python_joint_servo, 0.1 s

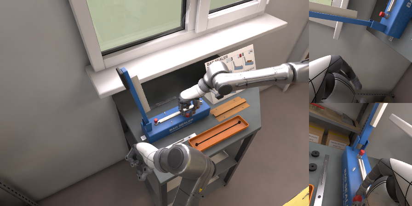R joints 42 54 -62 108 67 -44 2, 590 -159 797, -8 6 -99, 54 84 1, 2, tips 16 37 133, 18 63 135, 7 47 76, -11 43 68. L joints 9 12 -50 126 -41 -111 19, 450 170 872, 10 57 -82, -100 7 -7, 9, tips 17 -33 122, 19 -69 123, 6 -47 80, -11 -44 71. Torso joints 731. Base. Camera 152 238 1506, 60 -32 -73, -52 -85 -5
right.servo_j([0.741, 0.939, -1.083, 1.882, 1.168, -0.769, 0.039])
right.gripper.move(0.002)
right.move_thumb(0.016, 0.037, 0.133)
right.move_index(0.018, 0.063, 0.135)
right.move_middle(0.007, 0.047, 0.076)
right.move_ring(-0.011, 0.043, 0.068)
left.servo_j([0.159, 0.202, -0.876, 2.203, -0.716, -1.930, 0.329])
left.gripper.move(0.009)
left.move_thumb(0.017, -0.033, 0.122)
left.move_index(0.019, -0.069, 0.123)
left.move_middle(0.006, -0.047, 0.080)
left.move_ring(-0.011, -0.044, 0.071)
torso.move(0.731)
base.move(0.000, 0.000, 0.000)

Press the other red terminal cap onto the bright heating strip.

right.servo_j([0.742, 0.940, -1.083, 1.883, 1.169, -0.770, 0.039])
right.gripper.move(0.000)
right.move_thumb(0.017, 0.052, 0.129)
right.move_index(0.020, 0.048, 0.130)
right.move_middle(0.007, 0.047, 0.073)
right.move_ring(-0.011, 0.043, 0.065)
left.gripper.move(0.008)
left.move_index(0.018, -0.068, 0.123)
left.move_ring(-0.011, -0.044, 0.070)
